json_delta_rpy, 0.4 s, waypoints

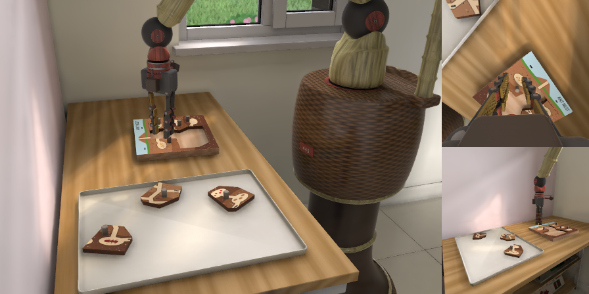R 578 -216 90, 0 -1 -100, 59 -81 1, 31. Base. Camera 1025 872 594, -46 -77 -44, -86 51 1

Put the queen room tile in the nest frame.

{"arm": {"position": {"x": 104.8, "y": 120.4, "z": 0.8}, "rotation": {"roll": 0.8, "pitch": -0.6, "yaw": -22.6}}, "base": {"forward": 0.1, "left": 0.1, "turn_left": 0.0}}
